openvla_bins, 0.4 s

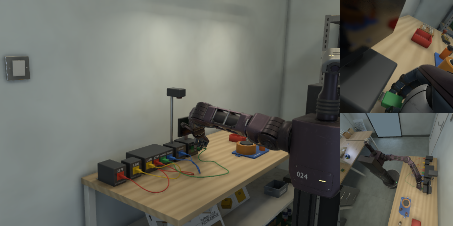R 143 192 1766, -22 90 36, 65 -14 75, 12, tips 12 28 103, 21 54 105, 5 51 105, -9 36 47, -18 35 43. Base. Camera 574, 1 -98 -20

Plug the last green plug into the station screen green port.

125 129 129 128 128 128 1 128 128 128 128 128 128 128 128 128 128 128 128 128 128 128 128 128 128
